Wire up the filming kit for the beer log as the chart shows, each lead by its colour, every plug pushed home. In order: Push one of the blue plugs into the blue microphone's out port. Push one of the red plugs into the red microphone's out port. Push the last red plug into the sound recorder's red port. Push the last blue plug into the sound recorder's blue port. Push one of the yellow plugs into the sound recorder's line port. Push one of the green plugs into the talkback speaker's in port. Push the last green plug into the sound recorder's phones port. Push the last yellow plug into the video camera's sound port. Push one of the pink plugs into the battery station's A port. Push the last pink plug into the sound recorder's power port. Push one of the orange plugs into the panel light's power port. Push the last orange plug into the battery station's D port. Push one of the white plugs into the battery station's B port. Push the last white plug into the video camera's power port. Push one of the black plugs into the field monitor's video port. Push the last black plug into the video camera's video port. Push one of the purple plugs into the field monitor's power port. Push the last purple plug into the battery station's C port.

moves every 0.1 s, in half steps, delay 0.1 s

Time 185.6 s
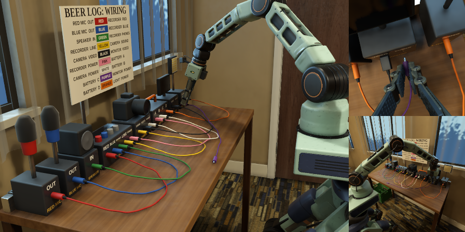C517 R509601636467594512536500593011e581500565

hold
R497500504499500498500
R494502507499498498500
R494502510499498498500
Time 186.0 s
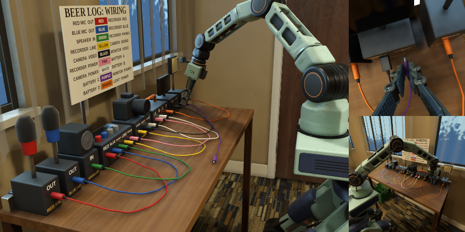C517 R509601637468594512536500593011e580500565

R491500509
R490500507
R489500505502500499500
R491500504
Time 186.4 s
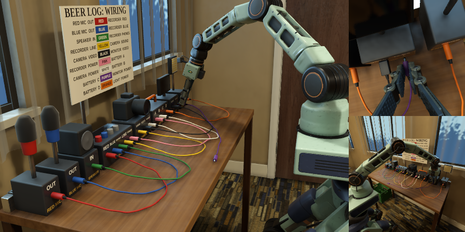C517 R507601639469594512535500594011e579503566

R490500502
R489500505
R487500506
R484500508
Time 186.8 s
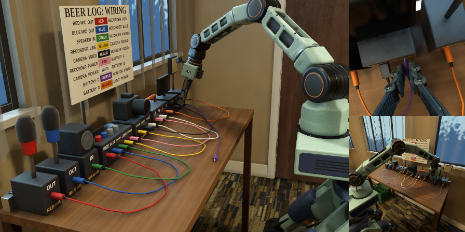C517 R506601639470595512535500594011e577504567

R481500507501500502500
R479500508
R476500509
R476500509
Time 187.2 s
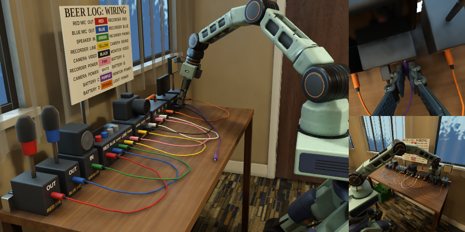C517 R504601640470595511535500594011e575506567

R474500510
R498502501501500502500
R500500500502500504500
hold
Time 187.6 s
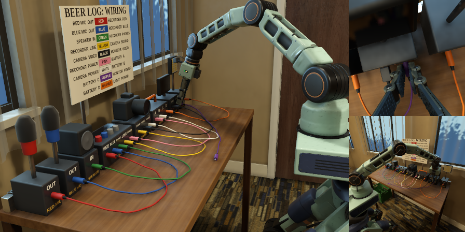C517 R504601640471595511535500594011e574507567

hold
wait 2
R497500499501500502511
R497498499502500504500
hold
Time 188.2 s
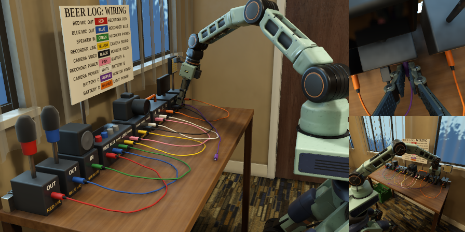C517 R504601640470595511535500594013e575506567

R503500501
hold
hold
R502500499
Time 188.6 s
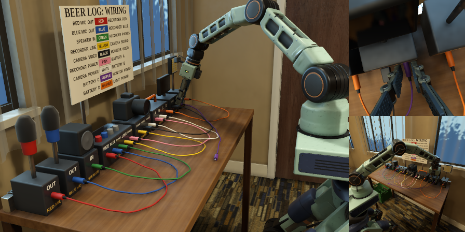C517 R504601640469594512535500594022e576505567

R507490497500496500500
R514478493500492500500
R523468478501486502500
R529462458501478502500
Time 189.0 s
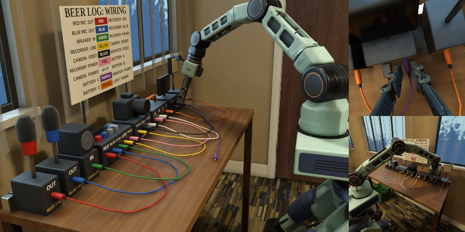C517 R506598639468594510531500595022e578504567

R532460432500470500500
R532466409500462500500
R529480393498458501500
R526490382498456501500
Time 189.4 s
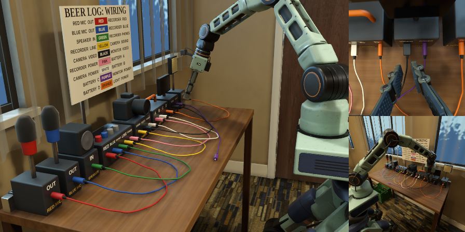C517 R513590622466594504507499600022e587492560

R522494374497454499500
R521494372497452499500
R523494372497452499500
R523496372497452499500
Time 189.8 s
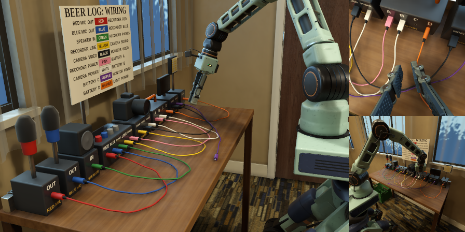C517 R518589595467594492473499596022e596481550

R522500374497454499500
R521504377498456501500
R523508376498456501500
R524512373497456499500
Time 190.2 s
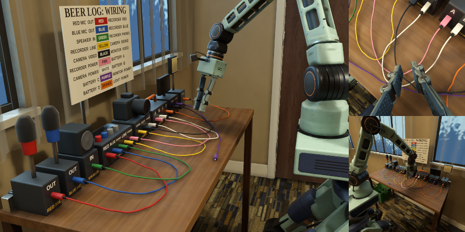C517 R524590568471594481442499582022e601474540

R522516374497458499500
R521516377497458499500
R523514376497458499500
R523514376498458501500
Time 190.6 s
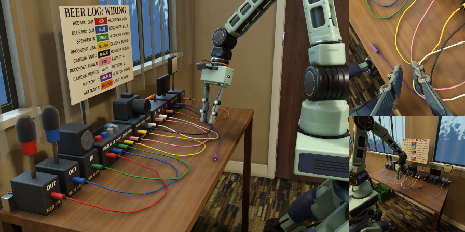C517 R529593540479594473419499559022e602470531

R522514392498462501500
R518512412500470500500
R510508438497478499500
R505504460497486499500
